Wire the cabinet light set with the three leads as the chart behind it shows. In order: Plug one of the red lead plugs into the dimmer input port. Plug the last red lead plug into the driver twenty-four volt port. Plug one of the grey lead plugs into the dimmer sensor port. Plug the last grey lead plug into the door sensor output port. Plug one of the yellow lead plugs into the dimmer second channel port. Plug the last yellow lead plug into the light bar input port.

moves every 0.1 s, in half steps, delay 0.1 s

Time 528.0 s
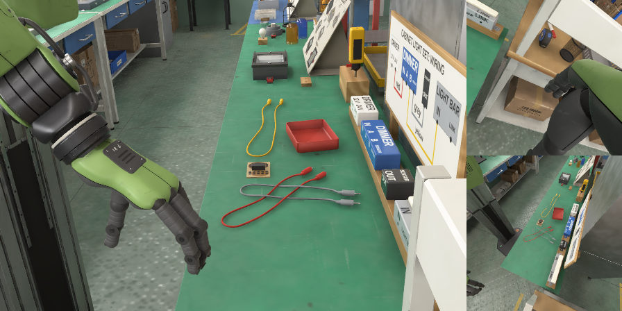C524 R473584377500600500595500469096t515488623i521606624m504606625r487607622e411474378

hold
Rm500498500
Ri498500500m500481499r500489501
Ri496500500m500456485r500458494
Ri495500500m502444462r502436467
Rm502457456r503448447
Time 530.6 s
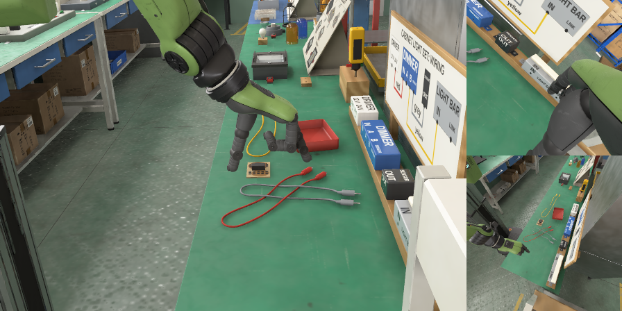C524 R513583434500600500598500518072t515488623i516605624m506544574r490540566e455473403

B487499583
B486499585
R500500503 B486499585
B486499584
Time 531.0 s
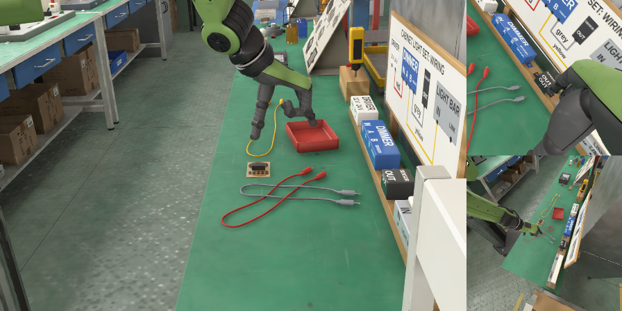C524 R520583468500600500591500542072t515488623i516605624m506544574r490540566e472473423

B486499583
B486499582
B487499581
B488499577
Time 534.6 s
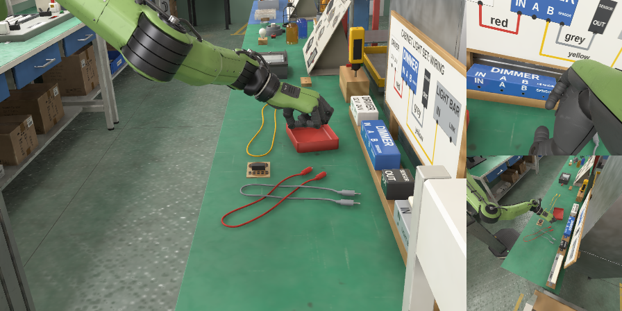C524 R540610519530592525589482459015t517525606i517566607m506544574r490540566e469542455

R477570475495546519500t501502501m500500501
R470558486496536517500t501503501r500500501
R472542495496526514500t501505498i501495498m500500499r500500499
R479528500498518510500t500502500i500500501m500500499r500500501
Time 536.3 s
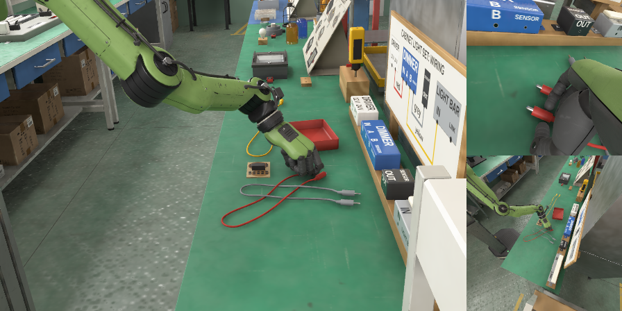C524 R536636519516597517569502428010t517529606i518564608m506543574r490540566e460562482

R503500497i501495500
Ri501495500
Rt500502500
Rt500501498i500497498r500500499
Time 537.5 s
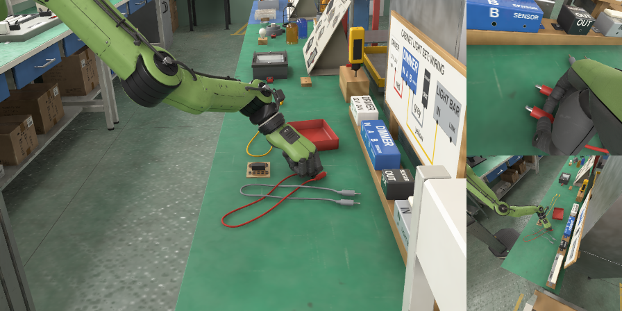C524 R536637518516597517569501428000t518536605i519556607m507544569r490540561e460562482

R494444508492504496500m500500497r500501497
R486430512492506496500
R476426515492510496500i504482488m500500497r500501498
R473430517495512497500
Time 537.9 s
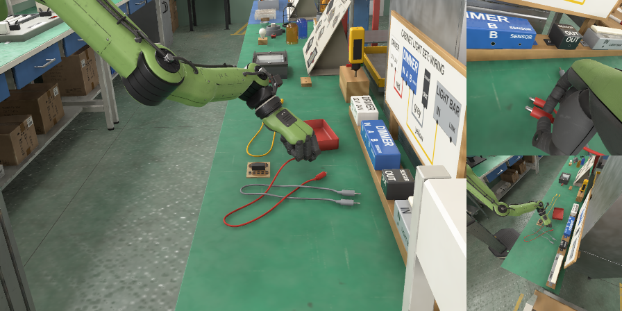C524 R535626520519598512567496426000t518536605i519556607m507544565r490542557e461560479

R473442515496510498500
R475454511497508500500m500501499r500501499
R481466508497508500500
R487476503
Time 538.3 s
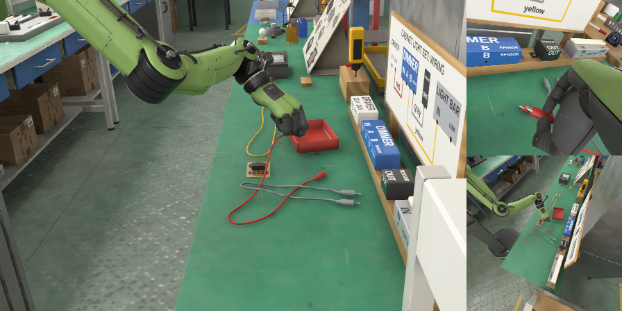C524 R529613522521597507561492421000t518536605i519556608m507544563r490542556e463559477

R494488502500502500500
hold
hold
hold
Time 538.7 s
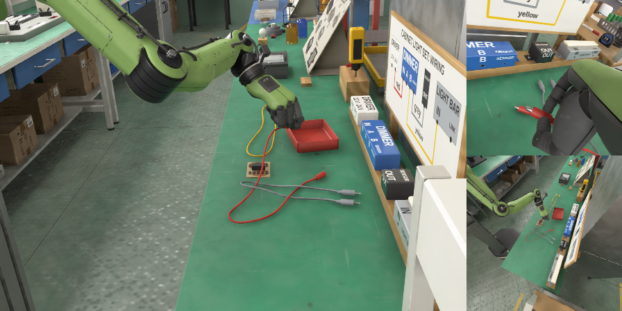C524 R528609523522597506559492420000t518536605i519556608m507545563r490543556e463558477

R500500500500500500500
B506500496
B516500490
B527500482
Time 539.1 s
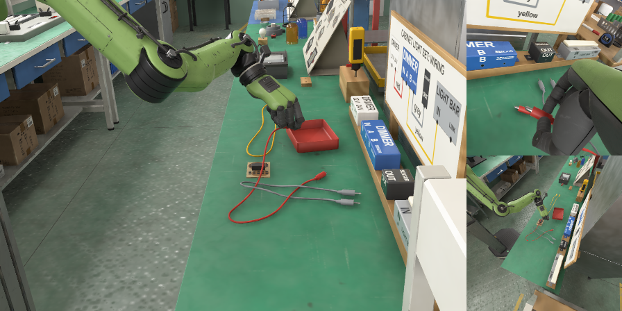C524 R528609523522597506559492420000t518536605i519556608m507545563r490543556e463558478

R502502506 B538499476
B547499470
R501502502 B554498466
B560498461
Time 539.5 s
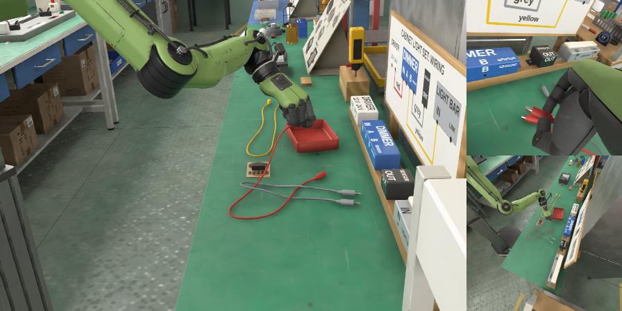C524 R536609525522597504553492416000t518536605i519556608m507545563r490543556e469558484

B565498458
B567498457
B567497456
B564497457
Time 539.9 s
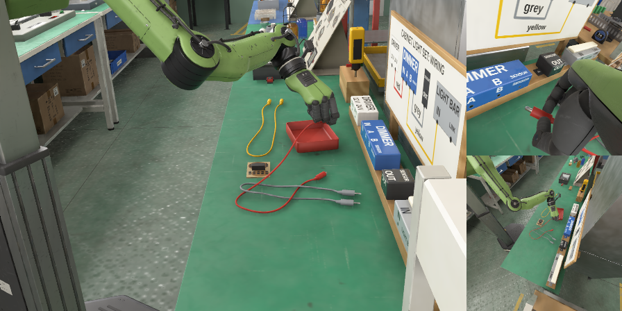C524 R551609527523597502542492410000t518536605i519556608m507545563r490543556e479558496

B560498461
B554498466
B546499470
B536499476
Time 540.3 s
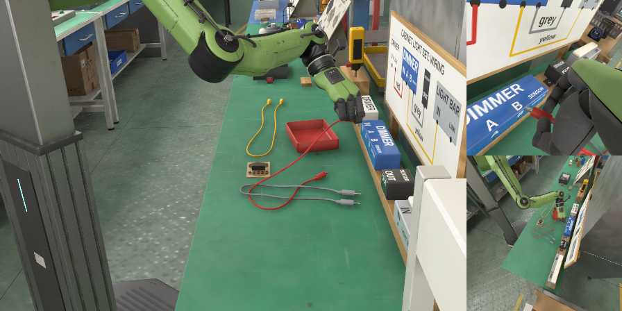C524 R566610528522597499531492405000t518536605i519556608m507545563r490543556e490558505

B526499483
B515499490
Rt501517491i504482487
hold
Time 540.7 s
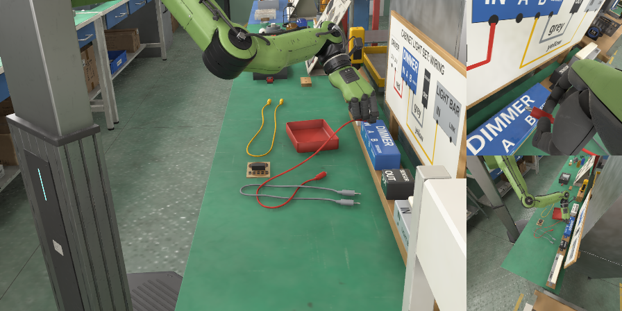C524 R573610527522597498526492404000t518536605i519556608m507545563r490543556e496558508

hold
hold
R501500502
hold
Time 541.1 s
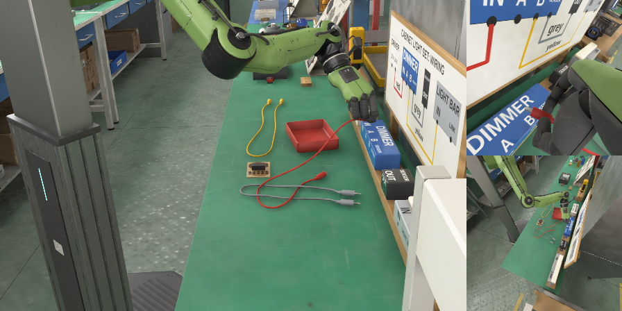C524 R573609527522597498526492404000t518536606i519556608m507545563r490543556e496558509

hold
R487506516506506501500
R473514536510514499500
R458524556516524500500
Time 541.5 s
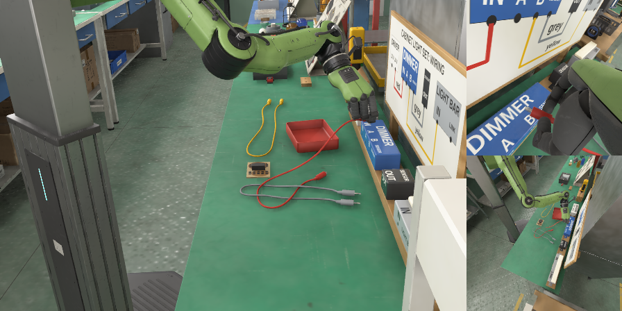C524 R572610528522597499524493403000t518536606i519556608m507545563r490543556e496559509

R447532570518530503500
R442542574519530505500
R448548569518526506500
R471550553514520504500
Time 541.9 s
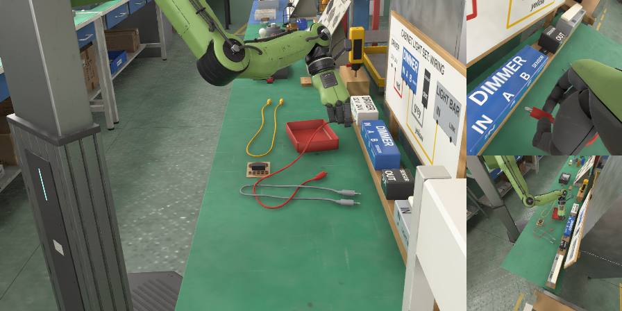C524 R561617542522597507504506400000t518536606i519556608m507545563r490543556e492566519

R495550535511516504500
R511542519507508502500
R518528509504502502500
R511512501
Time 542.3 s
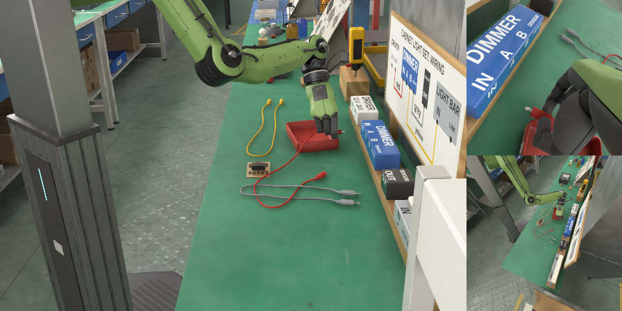C524 R559627550520597513492515401000t518536606i519556608m507545563r490543556e491569528

hold
R499500498
hold
R503500497
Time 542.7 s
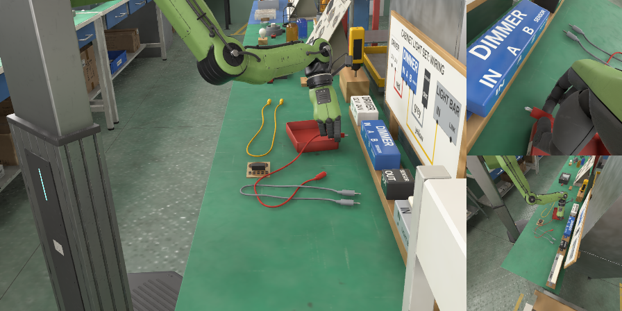C524 R560629551520597513492515401000t518536606i519556608m507545563r490543556e492568529

R514498498500502497500
R527496498502502496500
R530496498502500496500
R527496498502500496500
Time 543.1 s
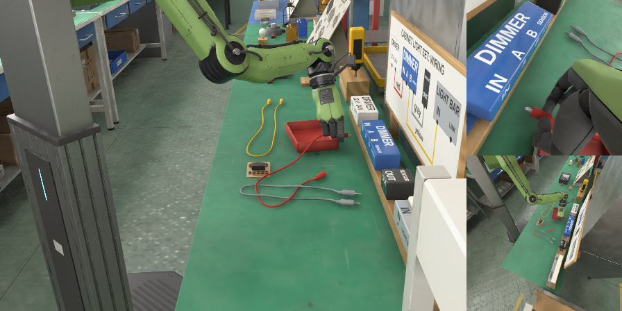C524 R563629550521597514491516402000t518536606i519556608m507545563r490543556e493568530

R519498497
R513498500
R507498499
R507498499
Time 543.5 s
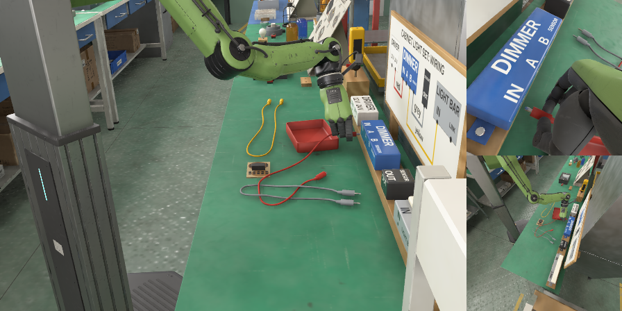C524 R568628550523596514492517402000t518536606i519556608m507545563r490543556e496566531

R507500499
R507500499
R507500499
R508498501
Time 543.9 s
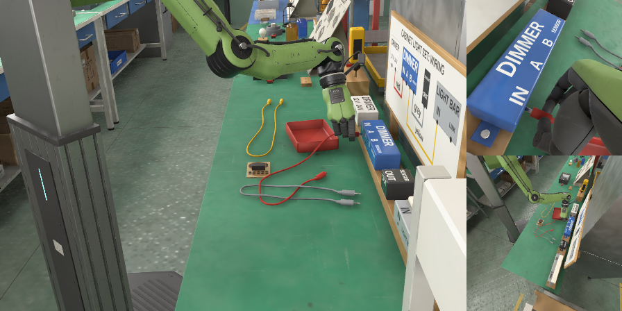C524 R569628550523596515492517402000t518536606i519556608m507545563r490543556e497566532

hold
Ri504481486
hold
R504500502500500500500
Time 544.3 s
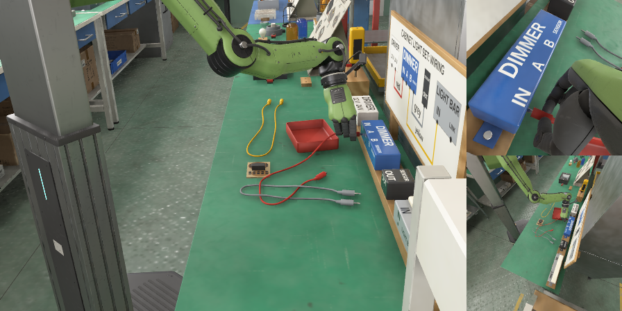C524 R570628550523596515492517402000t517536606i519556608m507545563r490543556e497565532

hold
hold
R511500504
R519498505502500499500
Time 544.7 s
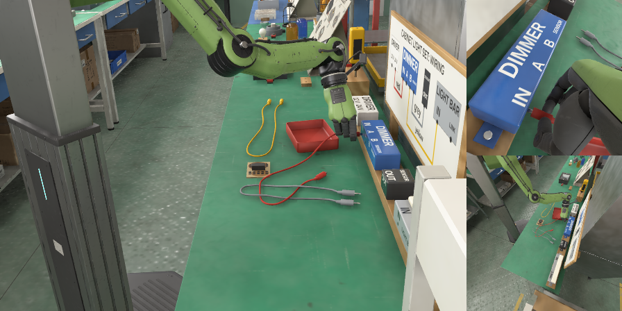C524 R570628550523596515491517402000t517536606i519556608m507545563r490543556e497565533

R525498505
R528498505502498499500
R525498505502498499500
hold
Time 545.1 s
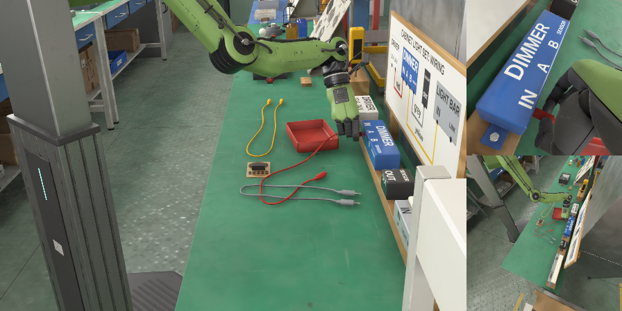C524 R572628550523596515491518402000t516536605i519557608m507545563r490543556e499564534

Rt505517490i504482488
hold
hold
R505496503
R496496501499498498500
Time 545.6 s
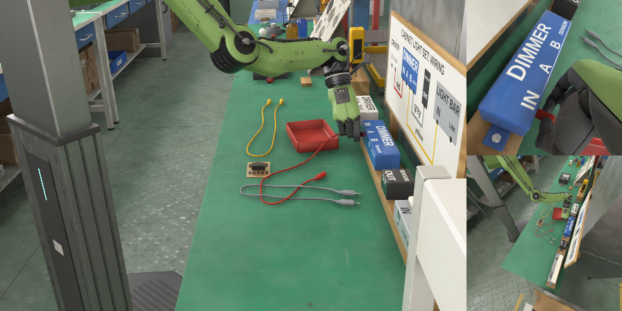C524 R572628550523596516491518402000t515536605i518557608m507545563r490543556e499564534

R496498501
R500498500
R511498501
R518498500501500502500t502514492i503486491
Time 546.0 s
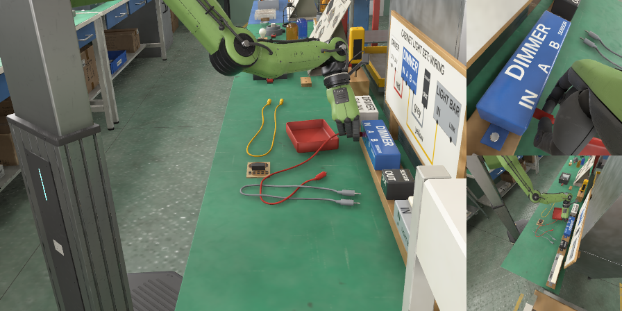C524 R572628550523596515492518402000t517536606i518556608m507545563r490543556e498565533

R513498500t501505498i501495498
R503498500500500500500t501499500i500501500
R499494498498500501500t502497500i500502500
R495490494497502503500t502496500i500503500
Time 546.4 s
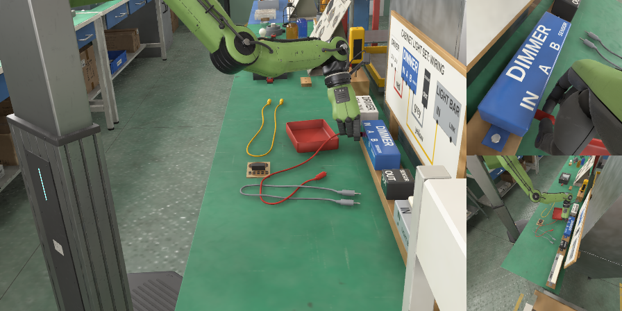C524 R572628549523596515492517402001t516535606i518558609m507545563r490543556e499564534

R489482491494502502500t501496500i500504499
R484478484494500502500t500494502i499506500m500499505r500498504
R478480458489492496500t500497501m500498507r500499505
R470488426485480489500i499503500m500498508r500499505
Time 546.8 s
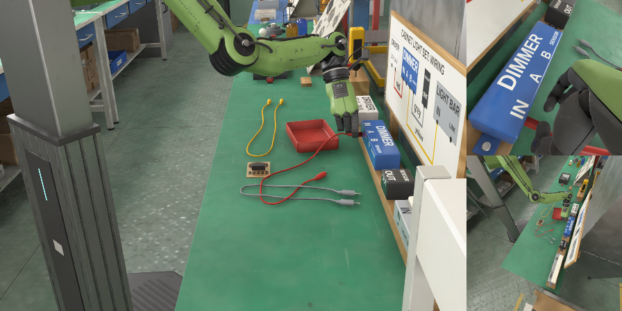C524 R570624546522597511492513401009t517529607i518563608m507544565r490542557e498564531

R456494407485466482500m500500506r500499506
R445498403485454482500m500501504r500499505
R435502406484446487500m500501503r500499504
R431506414485444494500
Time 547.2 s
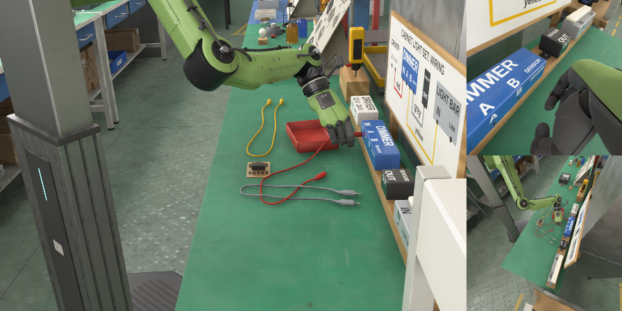C524 R560623526531595507520501402010t517529607i517565608m507543573r490541564e486563505

R431510427488448502500
R436512442491452508500r500500501
R443514454493460511500
R451514466495470512500
